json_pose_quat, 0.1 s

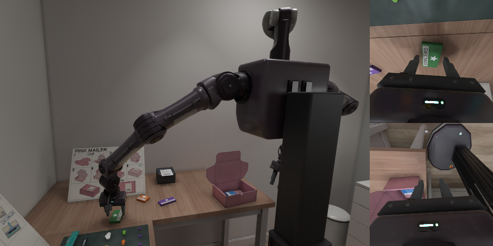R 228 -211 121, -3 34 -94, -100 -8 0, 40. L 332 627 33, 33 -7 -94, 19 98 -1, 62. Base. Camera -559 563 602, 94 -29 -15, -29 -96 2
{"right": {"position": [0.228, -0.211, 0.121], "rotation": [0.117, -0.724, 0.668, 0.128], "gripper": 0.040}, "left": {"position": [0.332, 0.627, 0.033], "rotation": [0.168, 0.094, 0.981, -0.020], "gripper": 0.062}, "base": [0.000, 0.000, 0.000]}

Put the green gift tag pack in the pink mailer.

{"right": {"position": [0.228, -0.211, 0.120], "rotation": [0.118, -0.724, 0.667, 0.128]}, "left": {"position": [0.338, 0.626, 0.018], "rotation": [0.167, 0.094, 0.981, -0.018], "gripper": 0.059}}
